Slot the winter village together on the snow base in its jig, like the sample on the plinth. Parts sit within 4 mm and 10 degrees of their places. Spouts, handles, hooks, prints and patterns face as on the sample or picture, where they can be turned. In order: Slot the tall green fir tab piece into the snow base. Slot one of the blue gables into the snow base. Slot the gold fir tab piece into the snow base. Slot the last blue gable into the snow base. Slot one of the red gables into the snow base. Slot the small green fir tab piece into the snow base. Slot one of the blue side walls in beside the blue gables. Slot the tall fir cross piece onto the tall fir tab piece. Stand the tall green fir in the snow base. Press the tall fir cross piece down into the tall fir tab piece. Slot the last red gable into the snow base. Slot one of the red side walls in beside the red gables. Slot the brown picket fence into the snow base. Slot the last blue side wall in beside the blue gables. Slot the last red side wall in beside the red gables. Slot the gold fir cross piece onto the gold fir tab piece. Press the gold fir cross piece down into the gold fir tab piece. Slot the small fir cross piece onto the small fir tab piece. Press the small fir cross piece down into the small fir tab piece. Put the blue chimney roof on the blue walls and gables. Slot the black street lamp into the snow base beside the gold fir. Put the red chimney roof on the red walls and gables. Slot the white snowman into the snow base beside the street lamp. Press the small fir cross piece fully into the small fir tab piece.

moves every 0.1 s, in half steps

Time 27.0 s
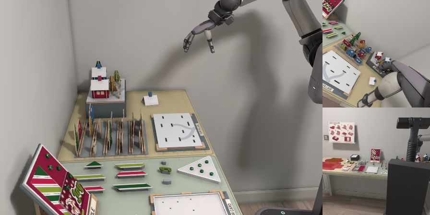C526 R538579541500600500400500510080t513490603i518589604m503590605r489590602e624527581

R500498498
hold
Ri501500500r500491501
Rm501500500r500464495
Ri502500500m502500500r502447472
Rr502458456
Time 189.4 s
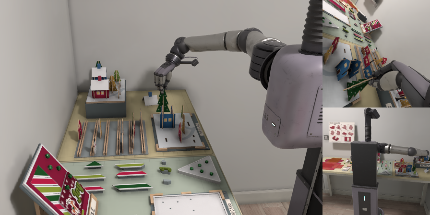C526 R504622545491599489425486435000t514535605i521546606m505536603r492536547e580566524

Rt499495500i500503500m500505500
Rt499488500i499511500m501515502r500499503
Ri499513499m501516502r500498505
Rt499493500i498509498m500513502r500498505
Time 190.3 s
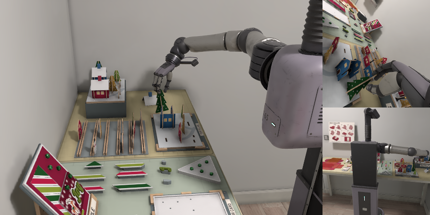C526 R504622545491599489425486435021t512524605i520559605m505556605r492534555e580566524

Ri500494500m500502501
Rm500501500
R498498499i500495499
R498492499m500501500
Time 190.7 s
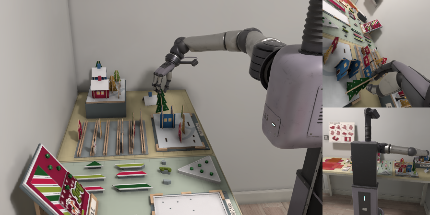C526 R503622545491599489425486435019t512524605i520555605m505556605r492534555e580566524

R498486499m500500501
R500480497
R500476497i499498500
R501476498
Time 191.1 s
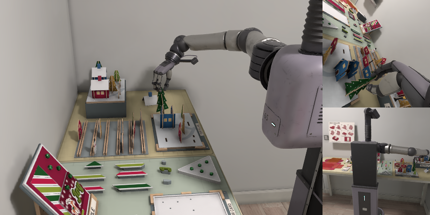C526 R503620545491599489425486435018t512524605i520553605m505556606r492534555e581566524

R501478498500502500500i500501500m500499499
R498484496502514497500i500502500
R495490494504526495500
R493492492505538494500
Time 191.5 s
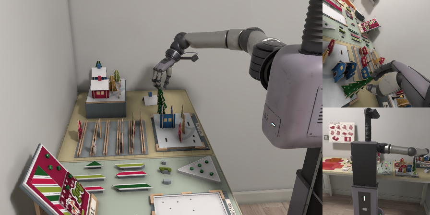C526 R503618545492599490422488439018t512524605i520554605m505555605r492534555e583565523

R493494492506542492500
R492496494506546492500
R492498494506546492500
R492496494506546492500
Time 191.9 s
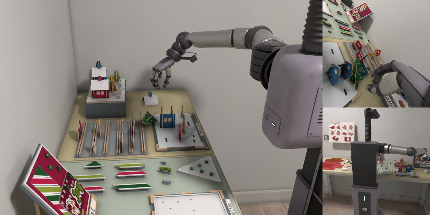C526 R502617544495600495409493459018t512524605i520554605m505555605r492534555e588564523

R493496492506544492500
R490496493506544492500
R490498493506542492500
R492498494504532495500
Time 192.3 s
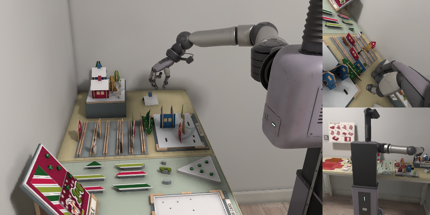C526 R501617544499600499402499481018t512524605i520554605m505555605r492534555e591560522

hold
R498500496
hold
hold
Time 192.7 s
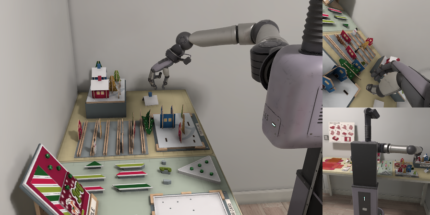C526 R501617544500600499401500489018t512524605i520554605m505555605r492534555e591559522

hold
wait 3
R495516494502500511500t500504499m500499500
R491534489502498524500t501508498i500498500m500497499r500500499
R489550485501498536500t500503499i500501500m500499500r500500501
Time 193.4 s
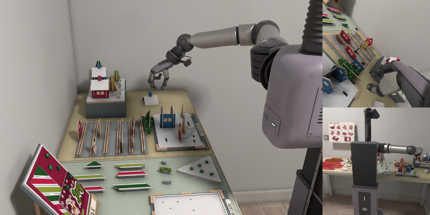C526 R500619543495600500401495489014t513527604i520554605m505554605r492534555e592560522

R489558485502498541500t501506498i500498499m500497499r500500499
R489560485501498543500t500496501i500500501m500501501r500500501
R488560486502498541500
R488560486502498541500
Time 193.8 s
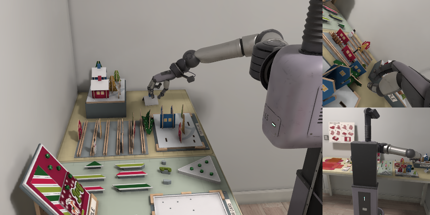C526 R498628541473596500404473488014t513527604i520553606m505553605r492533555e596568520

R486560485503498540500
R486550485503498530500
R487538488
R487524491500498507500
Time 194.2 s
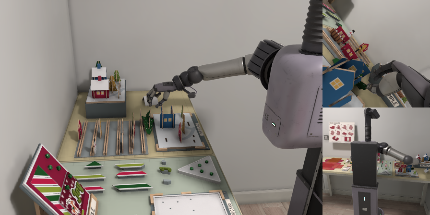C526 R495636539457590501411457486016t513525604i520553606m505554605r492534556e599582517

R491514496
hold
hold
hold
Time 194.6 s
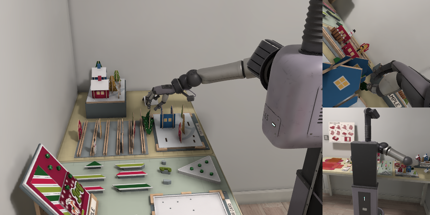C526 R494638539456590500411456486016t513525604i520553606m505554605r492534556e598585517

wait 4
R498502499502500501500
R497506498504502501500
R494510498
R492512497504502501500
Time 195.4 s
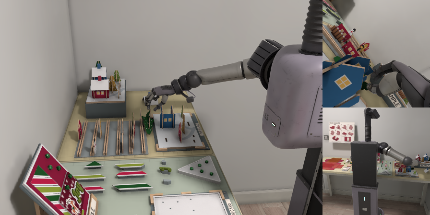C526 R494639539455590502411456486016t513525604i520553606m505554605r492534556e598585517

R491512499
R491512499
R491512499
R493514500
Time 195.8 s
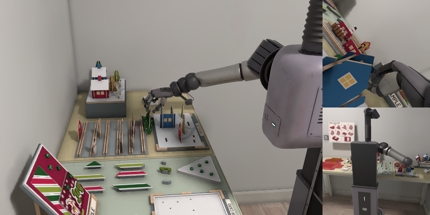C526 R492641539455589503411456486016t513525604i520553606m505554605r492534556e596587517

R491512499
R494512498
R494510498
R494510498
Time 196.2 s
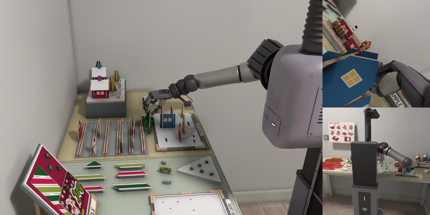C526 R491643539455589503411456486016t513525604i520553606m505554605r492534556e595588516

R494510498
R494510498
hold
R497504498
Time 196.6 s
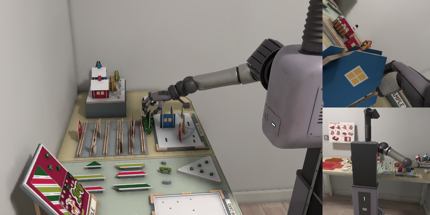C526 R491645539455589503411456486016t513525604i520553606m505554605r492534556e594589516

hold
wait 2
Rt500505500i500493500m500495500
hold
Ri500492499m500494499
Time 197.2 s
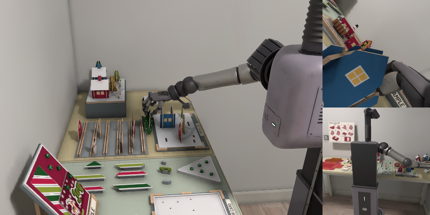C526 R490645539455589503411456486008t513528604i520549606m505550606r492534556e594589516

Rt500504500i500493499m500494500
Rt500504500m500495500
Rt500503500m500495500
Rt500503499m500499499
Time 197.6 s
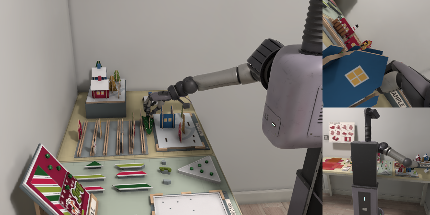C526 R490645539455589503411456486001t513531605i520544606m505544606r492534556e594589516

Rt500506498i499497499m500499499r500500498
hold
Rt500507498i499495498m500497499r500500497
hold
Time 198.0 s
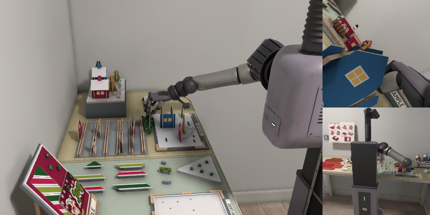C526 R490645539455589503411456486000t513532604i520543606m505544605r492534554e594589516

Rr500500498
hold
Rm500498499r500501498
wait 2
R501498498
R501494498
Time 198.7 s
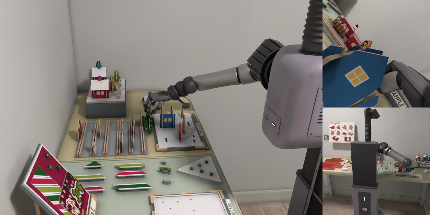C526 R490645539455589503411456486000t513531605i520543605m505544605r492535550e594589516

R504492498
R504488498
R507486498
R507482498
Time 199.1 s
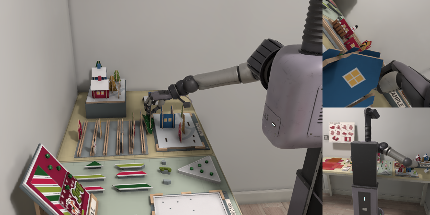C526 R491644539455589503411456486000t513532605i520543605m505544605r492535550e595588516

R506476499t501507498r500501499
R503470500
R499466504
R498462506
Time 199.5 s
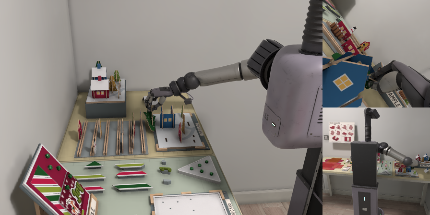C526 R492640540455589503411456486000t513532605i520543605m506544605r492535550e596586517

R496458512
R497456518
R497454525
R496454529
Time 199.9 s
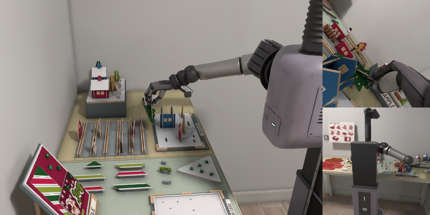C526 R492633542455589503411456486000t513532605i520543605m506544605r492536549e596582518

R495456534
R495460534
R495464534t502507498
R496470526
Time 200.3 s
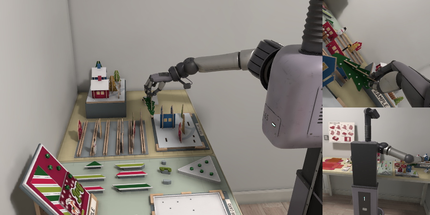C526 R491627548455589503411456486000t513532605i520543605m506544605r492536549e594580519

R498480516
hold
hold
hold
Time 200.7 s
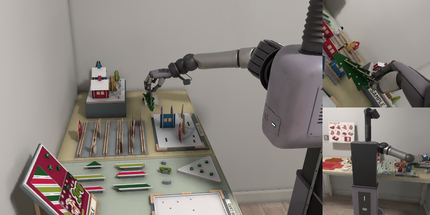C526 R491625550455589503411456486000t513532605i520543605m506544605r492536549e594579520

hold
B500497500
B500487500
B500471500
B500456499
